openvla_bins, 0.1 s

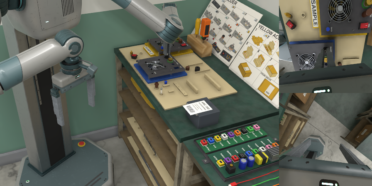R -214 64 1185, -1 82 57, -64 43 -63, 128. L 158 -236 2012, -1 82 57, 89 -26 38, 11. Base. Camera 1027, 1 -82 -57

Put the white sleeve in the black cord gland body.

128 128 128 128 128 128 255 128 129 128 128 128 128 15 128 128 128
